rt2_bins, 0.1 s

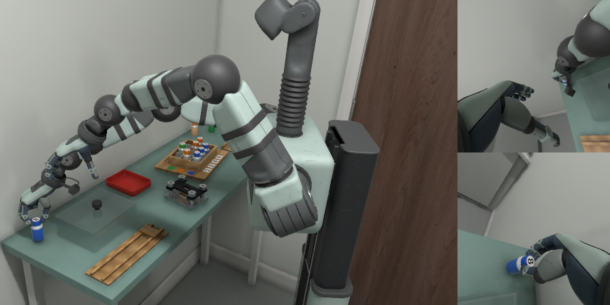R 703 -52 70, 3 1 -100, 90 42 3, 17, tips 13 24 104, 20 53 105, 5 54 104, -8 34 53. L 562 30 271, 0 0 -100, -100 0 0, 81, tips 13 10 103, 18 -89 104, 3 -89 105, -11 -90 102. Base. Camera 250 968 825, -5 -89 -45, -100 2 8

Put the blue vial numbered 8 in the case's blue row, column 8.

0 127 128 145 128 128 128 250 128 128 128 128 128 128 128 128 128 128 128 128 128 128 128 128 128 128 0 128 128 128 128 128 128 128 128 128 128 128 128 128 128 128
